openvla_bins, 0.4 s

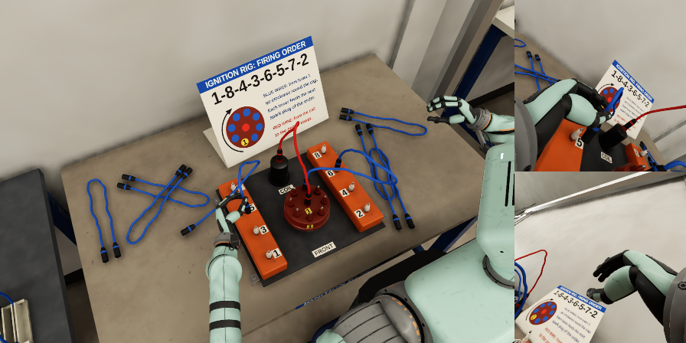R 477 -159 1041, -94 10 33, -31 -69 -65, 22, tips 12 22 104, 20 57 105, 5 57 105. L -40 71 1018, 65 -62 43, 76 49 -43, 3, tips 14 -32 104, 20 -48 106, 6 -46 105. Base. Camera 1052, -3 -56 -83

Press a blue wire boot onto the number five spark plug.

128 128 128 128 128 128 70 128 128 128 128 128 128 128 128 128 125 117 141 127 117 112 0 128 128 128 128 128 128 128 128 128 128 128 128
